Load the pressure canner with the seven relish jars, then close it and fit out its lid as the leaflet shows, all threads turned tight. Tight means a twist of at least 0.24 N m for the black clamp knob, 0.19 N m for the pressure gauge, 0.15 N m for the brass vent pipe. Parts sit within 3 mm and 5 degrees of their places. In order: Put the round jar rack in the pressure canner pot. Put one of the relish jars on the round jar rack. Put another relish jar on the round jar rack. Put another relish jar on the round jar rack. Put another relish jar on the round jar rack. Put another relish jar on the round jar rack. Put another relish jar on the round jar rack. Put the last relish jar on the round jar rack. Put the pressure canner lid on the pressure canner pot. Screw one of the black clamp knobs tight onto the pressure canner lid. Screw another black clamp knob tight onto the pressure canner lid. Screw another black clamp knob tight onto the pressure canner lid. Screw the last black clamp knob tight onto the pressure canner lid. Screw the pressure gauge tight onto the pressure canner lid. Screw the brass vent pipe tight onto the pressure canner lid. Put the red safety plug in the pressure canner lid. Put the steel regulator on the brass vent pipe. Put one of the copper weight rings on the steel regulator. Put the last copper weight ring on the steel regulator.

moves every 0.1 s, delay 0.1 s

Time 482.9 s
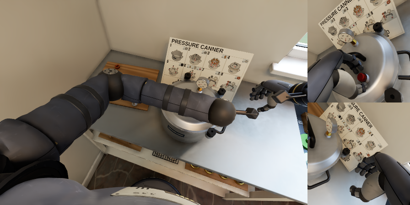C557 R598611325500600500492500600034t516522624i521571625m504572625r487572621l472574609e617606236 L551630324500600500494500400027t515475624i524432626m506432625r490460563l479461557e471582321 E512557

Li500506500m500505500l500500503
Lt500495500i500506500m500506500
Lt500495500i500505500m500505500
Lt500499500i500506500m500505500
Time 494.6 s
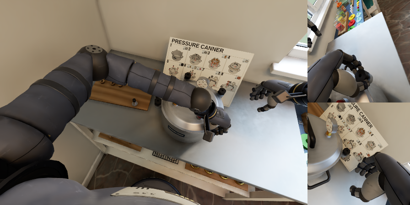C557 R598611325500600500492500600034t516522624i521571625m504572625r487572621l472574609e617606236 L561636308500600500400500505023t524473624i524433625m505438624r490458557l478459552e462567329 E512557

L500499498500512500500t491463484m500512494r500499499l500499499
L501499498500511500500
L501499498500509500500t489464484r500499499
L500499498500506500500
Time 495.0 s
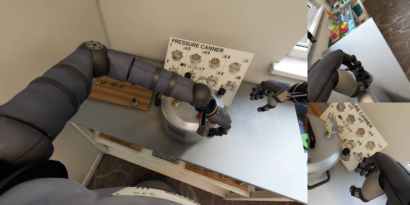C557 R598611325500600500492500600034t516522624i521571625m504572625r487572621l472574609e617606237 L561636308500600500402500519022t524473624i524433625m505438624r490458556l478458551e463565329 E512557

Lt487464484
hold
L500499498500502500500
Lt486463484
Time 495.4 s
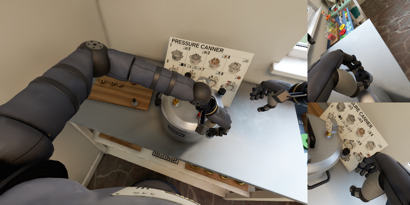C557 R598611325500600500492500600034t516522624i521571625m504572625r487572621l472574609e617606237 L561636308500600500402500521023t523473624i524433625m505438624r490457556l478458551e463565329 E512557

hold
hold
Lt494481494i499510497m501506497
Lt501500500i500501500m500501500
Lt501501500i500499500m500499500
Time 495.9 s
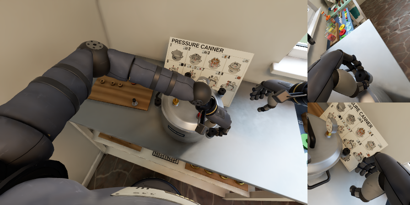C557 R598611325500600500492500600034t516522624i521571625m504572625r487572621l472574609e617606237 L561636308500600500402500521023t522474624i524433625m505437624r490457556l478458551e463565329 E512557

Lt500502500i500498500m500497500
Lt500502500i500496500m500496500
Lt498507499i500492500m500491500r500501502l500501501
Lt494507500i500494500m501489501r500502506l500500503
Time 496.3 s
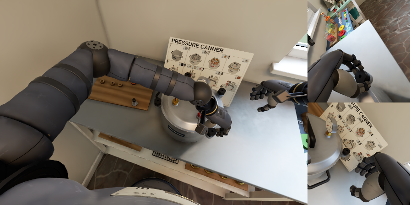C557 R598611325500600500492500600034t516522624i521571625m504572625r487572621l472574609e617606237 L561636308500600500403500522030t523477625i524430625m504434624r490457556l478458551e463565329 E512557

Lt494504500m501492501r500501504l500501503
Lt495501500i499499500r500501503l501502506
Lt497499500m501500500r500501505
L499494500m501500500l500500503e500494501
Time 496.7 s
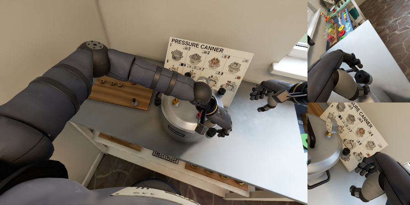C557 R598611325500600500492500600034t516522624i521571625m504572625r487572621l472574609e617606237 L561636308500600500403500522044t517483624i524424625m505424625r490459560l478460555e463565329 E512557

L499485500r500500504l500500502e497487503
L489479501
L471479503
L453486505500501500500
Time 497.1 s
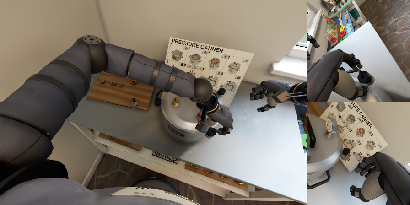C557 R598611325500600500492500600034t516522624i521571625m504572625r487572621l472574609e617606237 L559630308500600500403500522043t515482624i523424625m506424625r490460565l478460559e461561330 E512557

L441498506e443493502
L435507506499502500500e439495497
L435509507
L437510508
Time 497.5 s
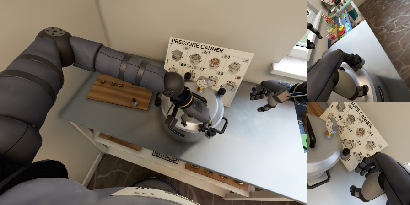C557 R598611325500600500492500600034t516522624i521571625m504572625r487572621l472574609e617606237 L533629311500600500403500524043t515482624i523424625m506424625r490460566l478461559e432558330 E512557

L438511509500501501500
L439513515500502501500
L442515522500502500500e451498476
L447518531
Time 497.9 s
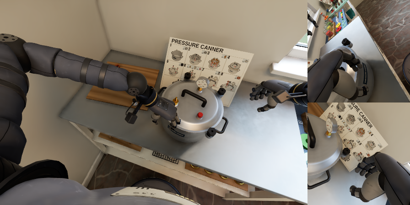C557 R598611325500600500492500600034t516522624i521571625m504572625r487572621l472574609e617606237 L507634316500600500403500526043t515482624i523424625m506424625r490460566l478461559e407558320 E512557

L453520539500502501500
L461522546
L469523551500502500500
L475524554
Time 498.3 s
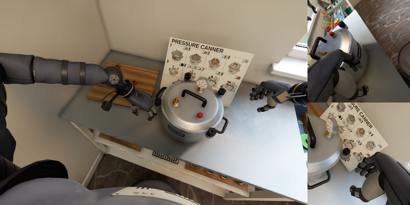C557 R598611325500600500492500600034t516522624i521571625m504572625r487572621l472574609e617606237 L490641330500600500404500527043t515482624i523424625m506424625r490460566l478461559e400561315 E512557

L478525556e516518507
L481524554501502501500e522515511
L482522551
L486519542501501500500
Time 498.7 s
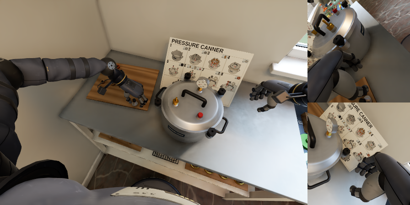C557 R598611325500600500492500600034t516522624i521571625m504572625r487572621l472574609e617606237 L480652353500600500404500529043t515482624i523424625m506424625r490460566l478461559e405568317 E512557

L490515528
L494510515
hold
hold
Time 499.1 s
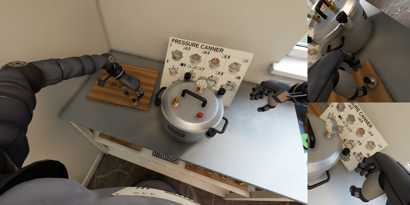C557 R598611325500600500492500600034t516522624i521571625m504572625r487572621l472574609e617606237 L475658366500600500405501530043t515482624i523424625m506424625r490460566l478461559e413574319 E512557

hold
hold
L500509501t500496500i500504500m500504500
L501517501t500495500i500505500m500505500
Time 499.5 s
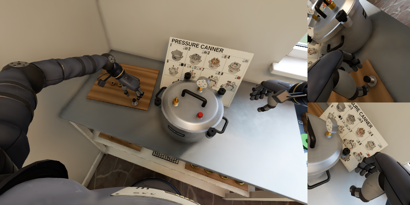C557 R598611325500600500492500600034t516522624i521571625m504572625r487572621l472574609e617606237 L475658366500600500405500530043t515482624i523424625m506424625r490460566l478461559e414575319 E512557

L501521500t500495500i500505500m500505500
L501518501t499499500i500501500m500501500
L500511500t500491498i500504499m500504499r500500499l501500500
Lt500498500i500502500m500502500r500500501
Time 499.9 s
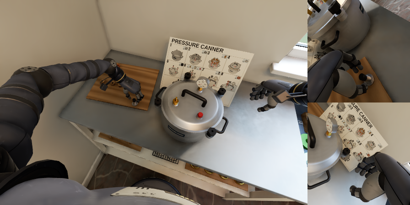C557 R598611325500600500492500600034t516522624i521571625m504572625r487572621l472574609e617606237 L475666367500600500405500530033t515478624i523429625m506429625r490460566l478461559e417579319 E512557

L500500500t501489498i500506499m500506498r500500499
Lt500502501i500500501m500500501r500500501
Lt500500501i500502501m500503501
Lt499500501i500503501m500503501
